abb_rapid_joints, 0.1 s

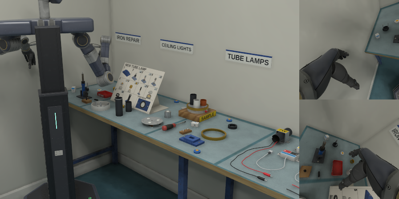R joints 90 30 -51 120 44 -99 -13, 376 -386 248, 0 0 -100, 100 0 0, 96, tips 15 -12 123, 24 105 124, 6 106 125, -10 40 66, -21 39 60. L joints 44 68 -80 121 44 -87 52, 444 98 278, 0 0 -100, -96 26 0, 96, tips 15 12 123, 21 -106 124, 4 -106 125, -13 -107 122, -28 -104 102. Torso joints 679. Base. Camera -2245 104 858, 90 -30 -31, -31 -95 0
T_ROB_R: MoveAbsJ [90.1,29.8,-50.9,120.4,44.3,-99.4,-12.9], vmax, fine, tool0;
T_ROB_R: g_MoveTo 96.0;
T_ROB_R: Set_thumb [15.1,-12.3,123.0];
T_ROB_R: Set_index [23.7,105.4,124.3];
T_ROB_R: Set_middle [6.0,106.3,125.3];
T_ROB_R: Set_ring [-9.9,40.4,66.3];
T_ROB_R: Set_little [-21.2,38.8,59.7];
T_ROB_L: MoveAbsJ [44.2,67.5,-80.0,120.8,44.4,-87.3,52.0], vmax, fine, tool0;
T_ROB_L: g_MoveTo 96.0;
T_ROB_L: Set_thumb [15.1,12.0,123.1];
T_ROB_L: Set_index [21.1,-105.7,124.2];
T_ROB_L: Set_middle [4.0,-106.2,125.3];
T_ROB_L: Set_ring [-12.5,-106.9,121.5];
T_ROB_L: Set_little [-28.1,-104.4,102.2];
Set_torso [679.4];
Set_base [0.0,0.0,0.0];

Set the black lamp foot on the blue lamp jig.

T_ROB_R: MoveAbsJ [90.4,29.5,-50.8,120.8,44.4,-99.6,-13.1], vmax, fine, tool0;
T_ROB_R: Set_thumb [14.9,-12.0,123.1];
T_ROB_R: Set_middle [6.1,106.3,125.3];
T_ROB_R: Set_ring [-10.0,40.3,65.8];
T_ROB_R: Set_little [-20.5,38.6,60.0];
T_ROB_L: MoveAbsJ [44.5,67.5,-80.0,121.3,44.4,-87.5,52.2], vmax, fine, tool0;
Set_base [11.6,-2.9,0.5];
